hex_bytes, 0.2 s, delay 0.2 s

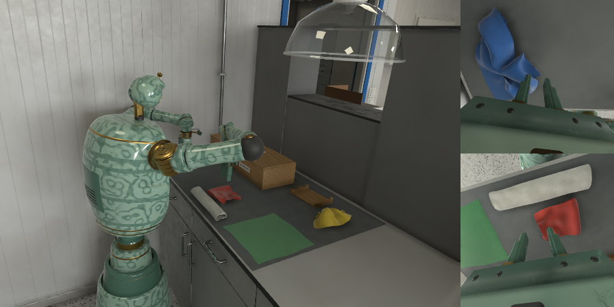R 10 602 1342, -1 100 -1, -48 0 88, 39. L -226 678 1776, 1 100 0, 30 0 -96, 26. Base. Camera 1644, 2 34 94, 100 -5 0

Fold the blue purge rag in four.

800800800800800800A467EF8028108008007DFC3A800800800
